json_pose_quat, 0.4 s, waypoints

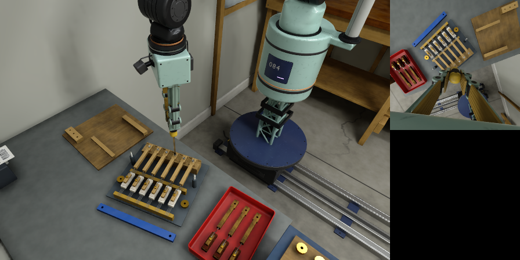R 807 -16 227, 0 -1 -100, -50 -86 1, 31. Base. Camera 1207 422 785, -53 -46 -72, -66 75 1
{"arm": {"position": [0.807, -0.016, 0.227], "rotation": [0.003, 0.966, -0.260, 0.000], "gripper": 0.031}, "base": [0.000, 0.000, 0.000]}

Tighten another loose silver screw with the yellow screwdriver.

{"arm": {"position": [0.807, -0.017, 0.225], "rotation": [0.001, 0.827, -0.562, 0.002], "gripper": 0.022}}
